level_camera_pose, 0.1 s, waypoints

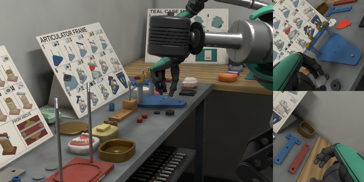R 168 305 1882, 0 100 1, -92 -1 39, 30, tips 15 24 124, 24 69 125, 6 70 125, -10 40 66, -22 39 59. L 95 396 1418, 1 100 0, 67 0 -75, 21, tips 14 -27 124, 24 -64 125, 6 -64 125, -10 -43 55, -22 -42 51. Base. Camera 479, 0 27 96, 100 1 0
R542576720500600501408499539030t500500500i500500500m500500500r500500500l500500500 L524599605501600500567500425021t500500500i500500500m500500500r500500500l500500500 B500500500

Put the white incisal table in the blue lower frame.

R542576720500600501407499538032m500501500r500500499 L532600620500600500566500424006t501491498i499504499m500504498 B500499499
